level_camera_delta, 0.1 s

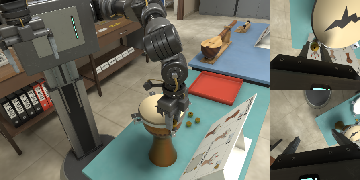R -329 235 539, 0 100 0, 80 0 60, 110. L 84 470 470, 0 100 0, 64 0 77, 37. Base. Camera 780, -6 57 82, 100 10 0

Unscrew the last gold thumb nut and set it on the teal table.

R500500500 L500500500500500500505
